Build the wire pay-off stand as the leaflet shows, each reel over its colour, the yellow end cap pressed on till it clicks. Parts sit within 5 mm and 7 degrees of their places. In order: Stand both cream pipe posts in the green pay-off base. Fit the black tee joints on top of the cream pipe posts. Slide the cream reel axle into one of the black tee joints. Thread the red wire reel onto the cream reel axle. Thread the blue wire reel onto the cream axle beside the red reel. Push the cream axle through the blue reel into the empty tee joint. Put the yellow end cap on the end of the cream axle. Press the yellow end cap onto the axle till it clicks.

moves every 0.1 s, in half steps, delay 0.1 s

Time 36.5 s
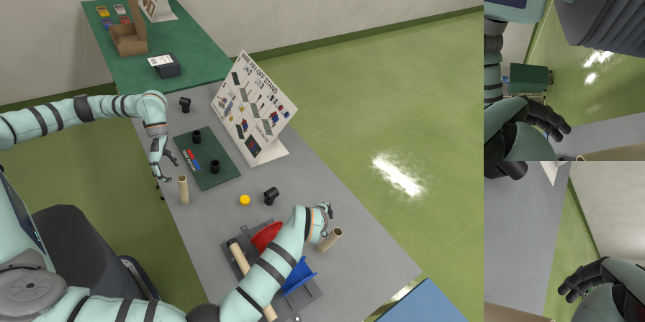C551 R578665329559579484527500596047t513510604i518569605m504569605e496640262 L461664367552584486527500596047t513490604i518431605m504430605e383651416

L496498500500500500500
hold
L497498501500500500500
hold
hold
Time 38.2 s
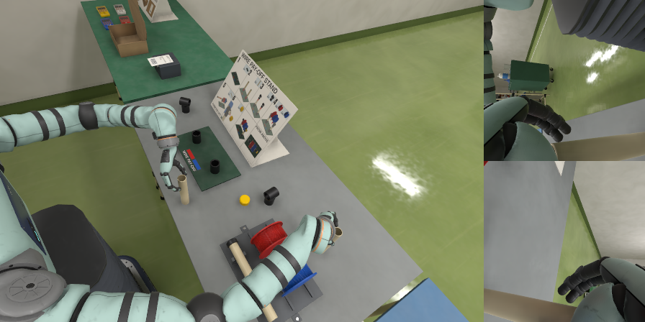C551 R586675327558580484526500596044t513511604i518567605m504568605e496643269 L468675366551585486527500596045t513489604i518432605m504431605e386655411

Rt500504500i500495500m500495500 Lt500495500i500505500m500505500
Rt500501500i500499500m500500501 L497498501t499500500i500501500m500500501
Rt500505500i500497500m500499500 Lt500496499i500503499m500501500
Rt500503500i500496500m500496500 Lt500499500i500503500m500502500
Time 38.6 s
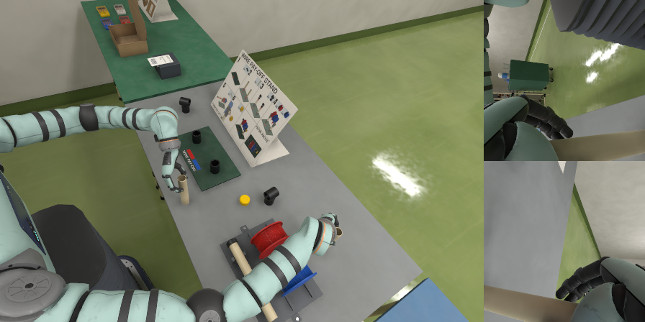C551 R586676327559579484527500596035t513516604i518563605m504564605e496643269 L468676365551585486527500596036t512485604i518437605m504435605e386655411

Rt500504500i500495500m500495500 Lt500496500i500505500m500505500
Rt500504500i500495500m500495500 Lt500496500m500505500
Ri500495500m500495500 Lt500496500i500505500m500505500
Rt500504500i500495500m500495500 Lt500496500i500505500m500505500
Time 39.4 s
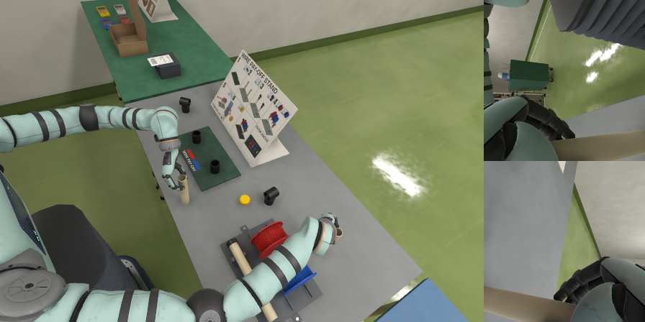C551 R586676327559579484527500596025t513519605i518557605m504555606e496643269 L468676365551585486527500596026t513482604i518442606m504446606e386655411

Rt501513497i500492498 Lt501489498i500508498m500501499
Rt501511498m500497499 Lt501484496i500510497m500502498
Lt501485497m500504499
hold
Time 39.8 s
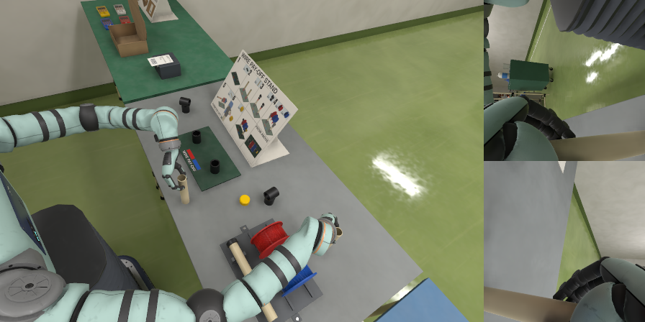C551 R586676327559579484527500596022t513521604i518556605m503556605e496643269 L468676366551585486527500596022t512479604i518445605m503445605e386655411

Lt501487497m500504499
Li499509498m500504498
hold
L496496498
R496488500 L496488500
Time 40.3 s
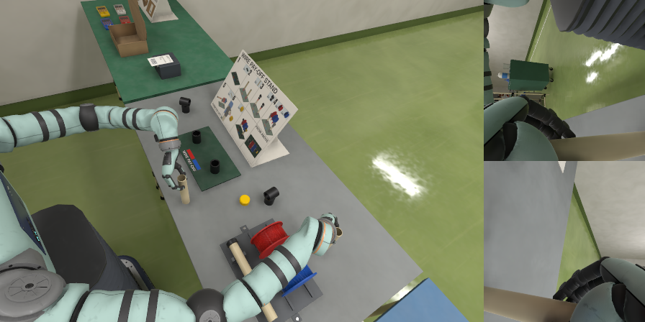C551 R586676327559579484527500596022t513521605i518556605m503556605e496643269 L468676365551585486527500596022t512479604i518444605m503446605e386655411

R494478499 L496478503
R489464504501498498500 L497466510500498500500
R482452509501494498500 L496456521500494500500
R465446520500486500500 L495454545500486500500e494482512
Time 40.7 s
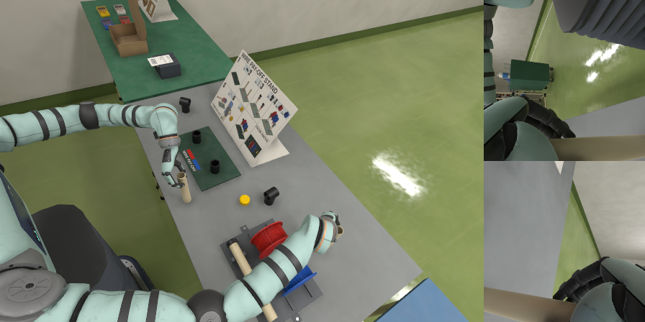C551 R585671327559579485525500597022t513521605i518556605m503556605e496641267 L468671367551585487525500597022t512479604i518444605m503446605e386651413

R447446534500480500500t501512497i499492498m500496499 L496458570500480500500
R434450543500474500500t501514496i499491497m500496498 L497466586500476500500
R425454550500468500500i499490497 L498470597500472500500
R422454552500464500500 L498472602501470498500
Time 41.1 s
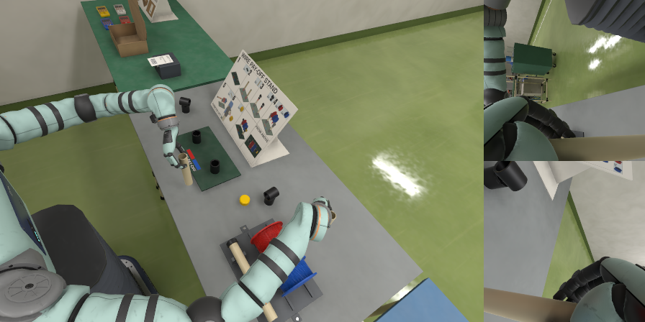C551 R574661336561579495509500600022t513521604i518556605m503555605e497639264 L469663384553585495509500600022t512479604i518444605m503446605e382647418

R421456554500464500500 L498474602501470498500
R422458552500464500500 L496474601500472500500
R421460554501464503500 L498472602500472500500
R421464554501464503500 L498472602501470498500
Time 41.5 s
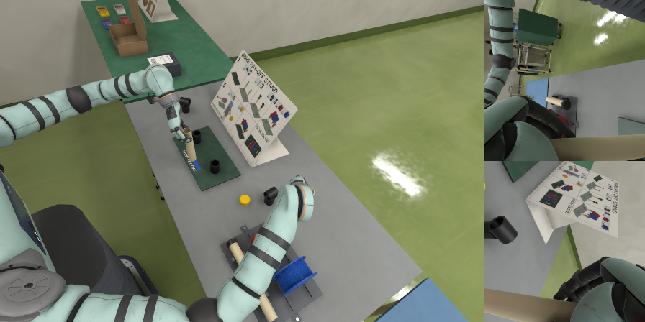C551 R558652348561579511482500598022t513521604i518556605m503555605e497637265 L469658407553585506487501599022t512479604i518444605m503446605e377642422

R421470554500464500500 L497474599501470498500
R421474554500466500500 L498480593502470501500
R421478554502466501500 L498488584502470501500
R420484556502464501500 L500504563503472499500
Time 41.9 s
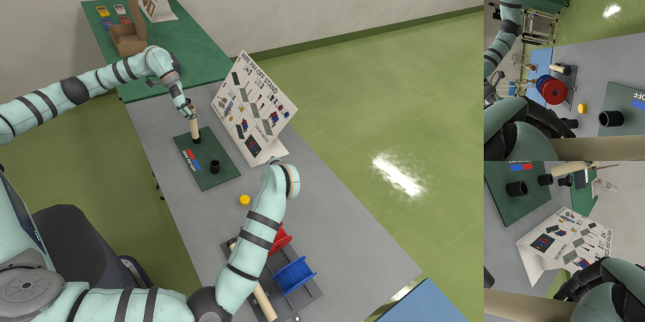C551 R541646362555579526457501590022t513521604i518556605m503555605e497637271 L470653429549585518465501594022t512479604i518444605m503446605e376636423

R419490558500464500500 L500516540501476498500
R417496557500466500500 L497518519501482498500
R418500555499466502500 L497514505502490501500
R418504555499464502500 L498508499502494501500
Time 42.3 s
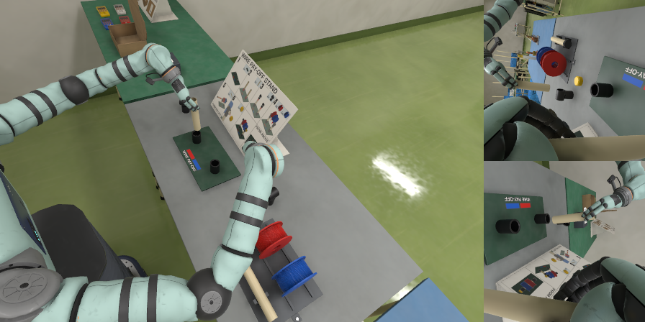C551 R523645375546579540434501575022t513521604i518556605m503555605e496638281 L470657438546585526451500587022t512479604i518444605m503446605e375639423

R418506555502464501500 L497500496501498498500
R419510558502466501500
R422512557500466500500
R427520551500466500500
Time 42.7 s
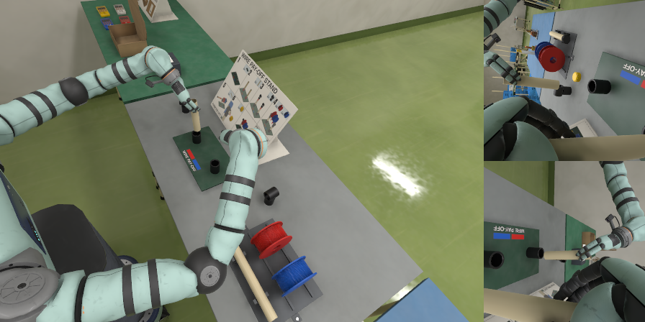C551 R505648389534579551416500555022t513521604i518556605m503555605e492640294 L470658438546584527449500586022t512479604i518444605m503446605e374639423

R436524542500466500500
R456528529502470501500
R473532518502474501500
R486526506500482500500
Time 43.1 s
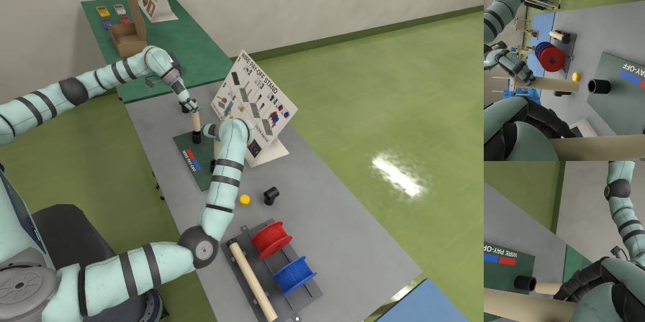C551 R493655399520579558406500533022t513521604i518556605m503555605e487643303 L470658438546584527449500586022t512479604i518444605m503446605e374639423

R494514499500490500500
R497504496
R497500496500498500500
hold
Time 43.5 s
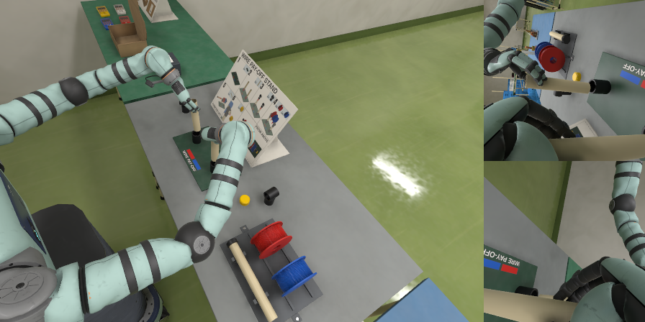C551 R492658399515579559403500526022t513521604i518556605m503555605e486644304 L470658438546584527449500586022t512479604i518444605m503446605e374639423

R499496497
hold
hold
R500496496 L500496496
R501496494 L499496493
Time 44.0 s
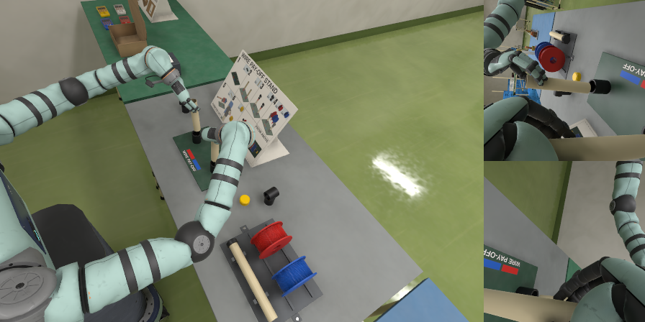C551 R492658399515579559403500525022t513521604i518556605m503555605e486643305 L470658438546584527449500586022t512479604i518444605m503446605e374639423

Lt502487497i499510497m501503499
Rt500514496
hold
hold
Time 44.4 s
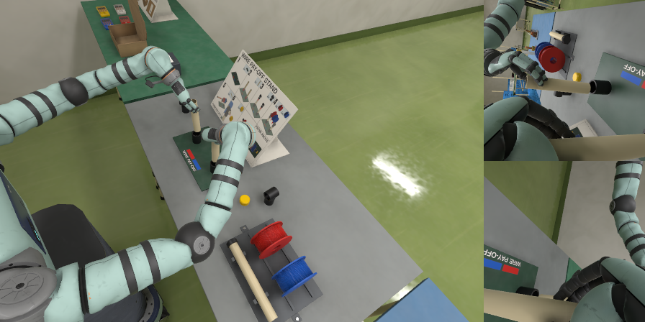C551 R493658399515579559403500525022t512521604i518556605m503555605e486643304 L470658437546584527449500586022t513479604i517444605m504446605e374639423

R498498499496500498500 L501498498497500505500
R498502499494500499500 L502502496494500508500
R498506499493500501500 L502506496495500506500
R498510499 L501510498495500504500
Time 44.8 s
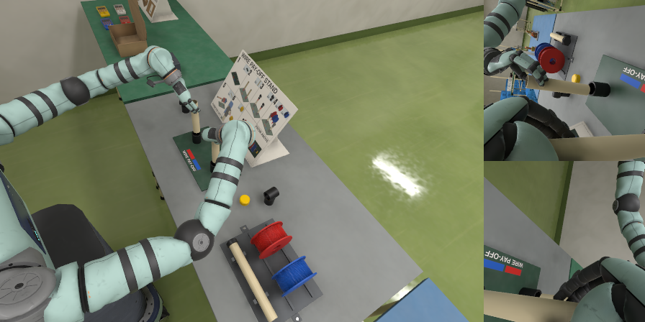C551 R493660399515582556403501525022t512521604i518556605m503555605e486642306 L470659437543587524449501586022t513479604i517444605m504446605e377638422

R496514498498500499500 L499512497498500504500
R497518496498500499500 L499516497
R497524496 L499524497
R499536497 L497532496
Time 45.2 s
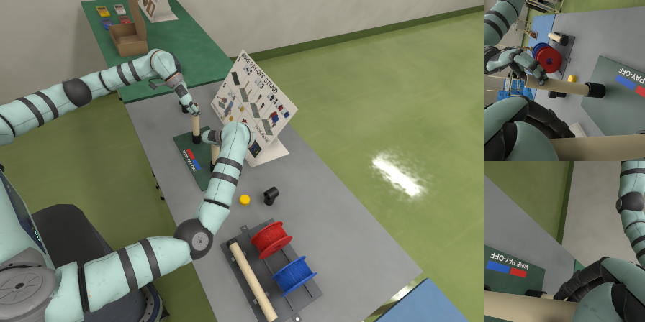C551 R492663399515582555403501525021t510522604i517555605m503556605e485644306 L471664437541588523449501586022t513479604i517444605m504446605e378640422

R501546498 L499540497
R502548501t505513497 L502540501
R503538499 L500530500
R503524499 L499516497
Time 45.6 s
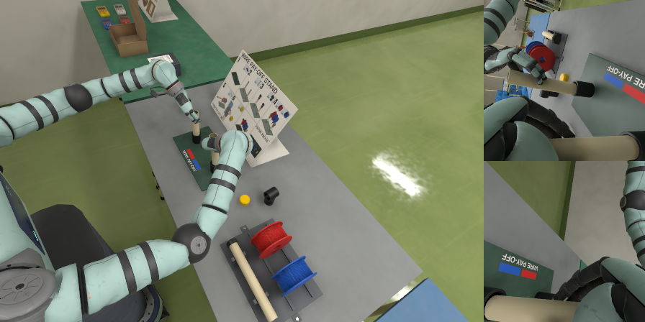C551 R492671399515582555403501525021t511521604i518555605m503556605e484649305 L471673437541588523449501586022t513479604i517444605m504446605e377644421

R501514498 L499506497
hold
hold
hold
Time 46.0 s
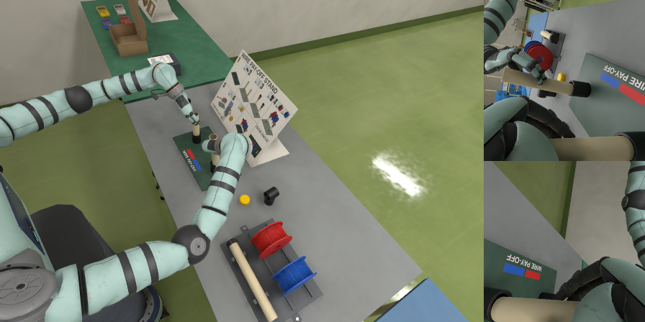C551 R492673399515582555403501525021t511521604i518555605m503556605e484649305 L471673437541588523449501586022t513479604i517444605m504446605e377645421

R502504501
R502500501499500502500
R502496501497500505500
R503494499494500508500
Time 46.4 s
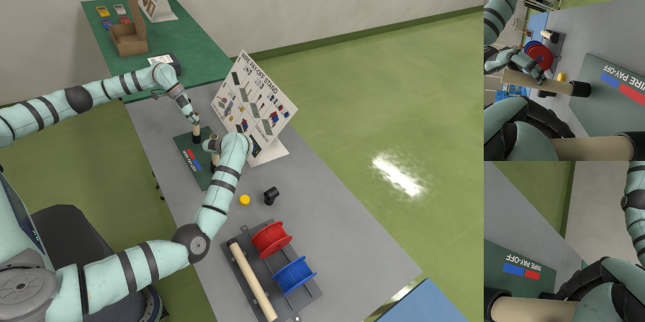C551 R492672399514583554403500525022t512521604i518555605m503556605e484649306 L471674437541588523449501586022t513479604i517444605m504446605e377645421

R503494499493502510500
R500494500495502509500t504514497
hold
R499494497
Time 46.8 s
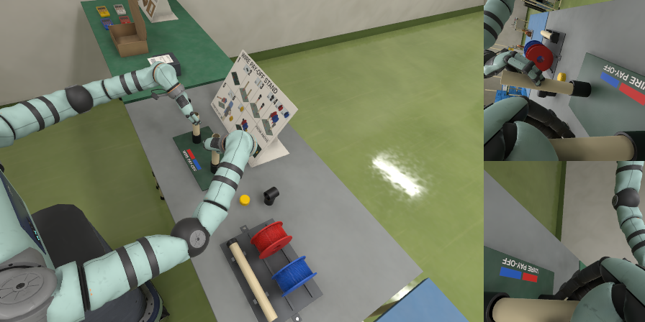C551 R493672400509585551404495526022t513521604i518555605m503555605e483647308 L471674437541588523449501586022t513479604i517444605m504446605e377645421

hold
hold
R497494496498500499500
R496490498496500498500
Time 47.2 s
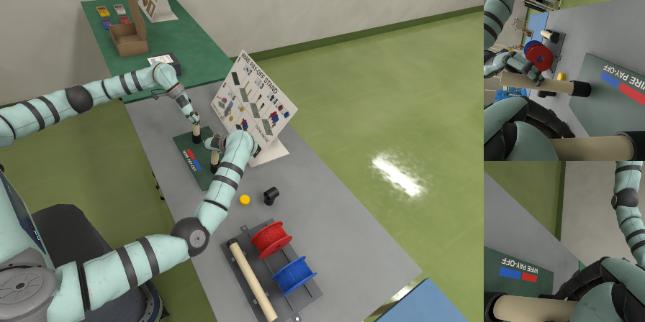C551 R493671400510586551404495526021t514521604i518555605m503555605e483646309 L471674437541588523449501586022t513479604i517444605m504446605e377645421

R496488498493500496500
R496490498491500495500t500514496m501497499
R496494498493500496500
hold
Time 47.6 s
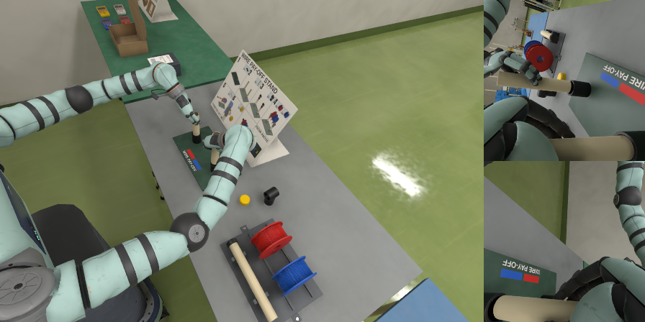C551 R493670400512588546403499526022t514521604i518555605m504555605e482643311 L471674438541588523449501586022t513479604i517444605m504446605e377645421

hold
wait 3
R496498498
hold
hold
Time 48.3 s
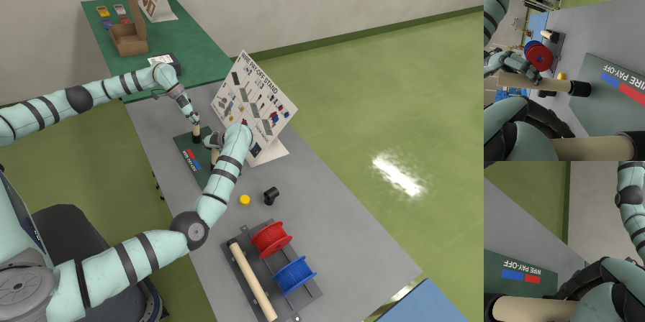C551 R493670400512588546403499526022t513521604i518555605m504555605e482643311 L471674437541588523449501586022t513479604i517444605m504446605e377645421

hold
R497496496503500499500
R497498496
R500502496503500499500 Lt501487497m500502500
R499502497
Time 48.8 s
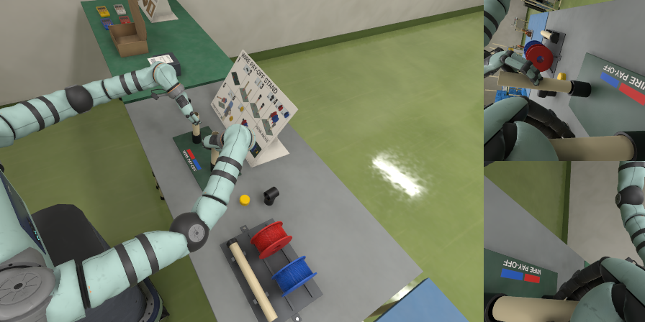C551 R493671400512588547403500526022t513521604i518555605m504555605e483644310 L471674437541588523449501586022t513479604i517444605m504446605e377645421

R497504496
R497506496
R499510497
R499514497
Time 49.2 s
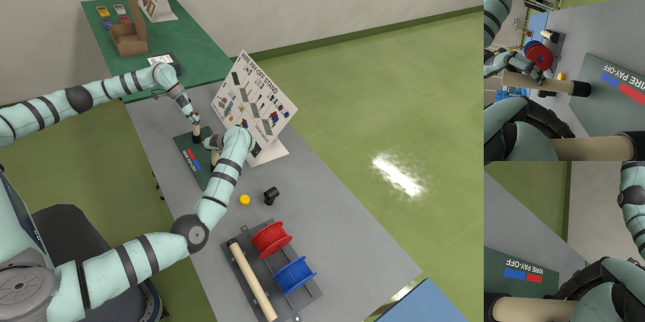C551 R493673400512587547403500526022t513521604i518555605m504555605e482646310 L471674437541588523449501586022t512479604i517444605m504445606e377645421

R497522496
R497528496
R497530496
R497528496
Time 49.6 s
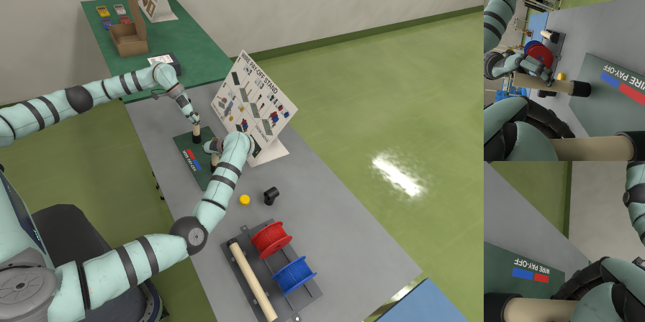C551 R493679400512587547403500526022t513521604i518555605m504555605e481649310 L471674437541588523449501586022t512479604i517444605m504445606e377645421

R499522497
R499512497
R496504498
hold
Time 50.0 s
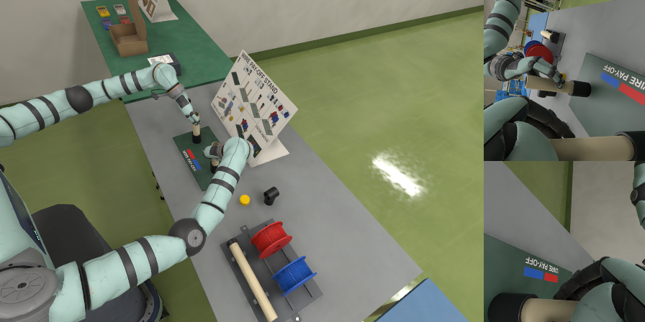C551 R493684400512587547403500526022t513521604i518555605m504556605e481651310 L471674437541588523449501586022t512479604i517444605m504445606e377645421

hold
R497498496t501511497i500493498m500497499 Lt501490498i500508498
R497500496t500504500i500498500m500499500 L499500497t500497500i500503500m500501500
Rt500499500i500501500m500501500 Lt500501500i500499500m500499500
Rt500499500m500502500 Lt500501500i500498500m500498500
Rt501499500i500502500m500502500 Lt500501500i500498500m500497500
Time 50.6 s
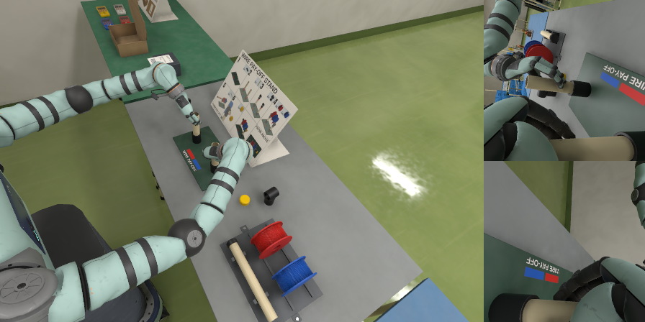C551 R493684400512587547403500526025t512519605i518556605m504557605e481651310 L471674437541588523449501586025t512481605i517443606m504444606e377645421

Rt501498500i500503500m500503500 Lt500502500i500497500m500497500
Rt501495500i500506500m500505500 Lt501505500i500495500m500493500
Rt500496500m500505500
Rt500498500 Lt501502500
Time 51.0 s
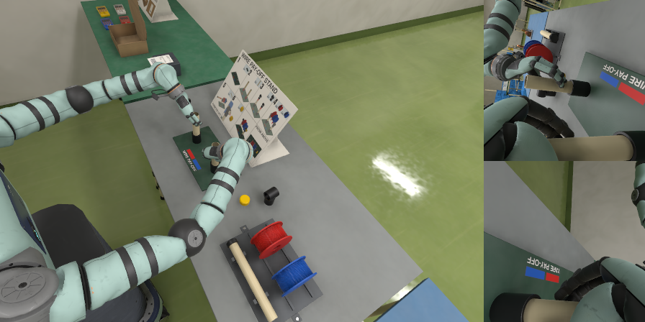C551 R493684400512587547403500526033t513516605i518562605m504561605e481651310 L471674438541588523449501586034t512485605i518438606m504438606e377645421

Ri500502500m500502500 L497496496i500498500
R497488492t500494500i500507500m500507500 L494490495t500505500i500493500m500494500e504506497
R497480485e513492488 L488478492t500506500
R497466476 L481460488
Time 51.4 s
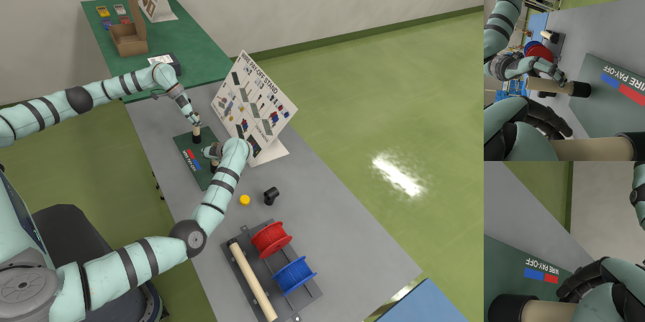C551 R492682399512587547403500526043t513511605i518568605m504568605e482651308 L470672437541588523449501586043t512488605i518433606m504433606e376646421

R497452467502502501500 L477446484
R498448465504508505500 L479438485
R504446471507514508500t500498500i500502500m500502500 L482436486
R509448478510520512500t500495500i500505500m500505500 L488450492
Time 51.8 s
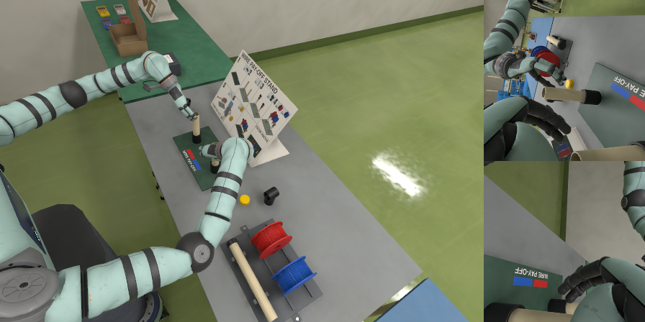C551 R492671392513586549405496532048t513509605i518570605m504570605e488650298 L465660434541588524449501586047t512491605i518431606m504431606e372641424

R511452483511526514500 L496468495t500502500i500498500m500498500
R514452487512530515500 L499482497t500505500i500495500m500495500
R515452488514530516500
R515452488514530516500
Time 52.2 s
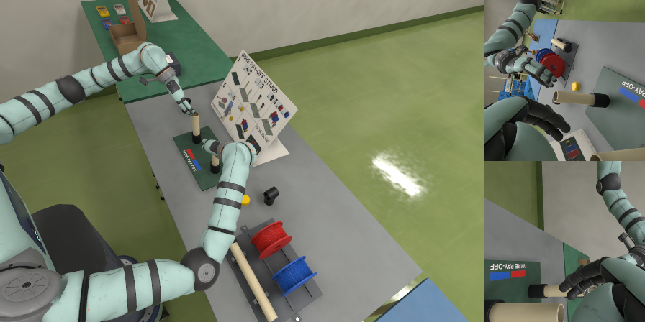C551 R496661389515583554416482551056t513505605i518574605m504574605e491651290 L465656434541588523449501586055t512494605i518427606m504427606e372639425

R514452489515530514500 L496498498
R514452489513530514500
R515450488512530515500
R515450488514530516500
